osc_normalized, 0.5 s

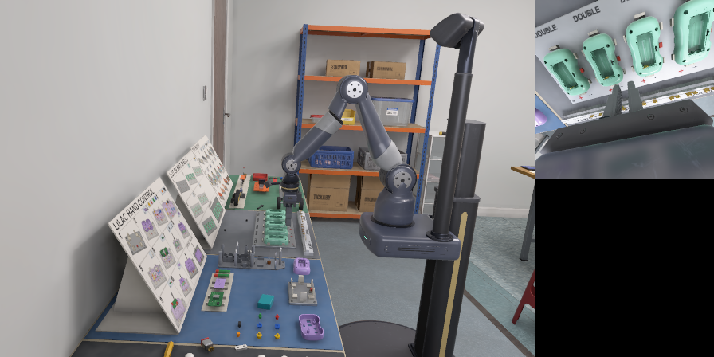R 454 9 46, -1 0 -100, 0 -100 0, 14. Base. Camera 542 1524 582, 0 -97 -24, -100 -1 4

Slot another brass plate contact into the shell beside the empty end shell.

[-0.295, 0.538, -0.009, -0.008, -0.002, 0.000, 0.75, 0.000, 0.000, 0.000]
